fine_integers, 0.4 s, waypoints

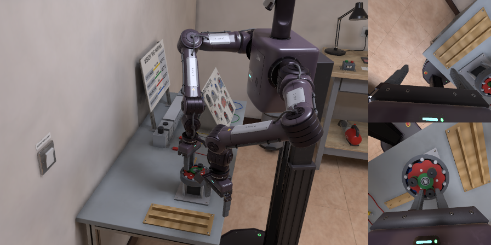R 386 30 139, -1 0 -100, 65 76 0, 29. L 328 322 170, -1 -1 -100, 36 -93 0, 109. Base. Camera 608 1370 1069, -13 -87 -47, -99 13 3
38584,3042,13905,-10830,-29420,2,2902,32823,32150,17050,30843,5711,-129,10867,0,0,0

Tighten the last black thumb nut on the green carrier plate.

38523,3109,13832,-10849,-29415,6,1612,32814,32179,17044,30841,5709,-127,10867,-4,4,0
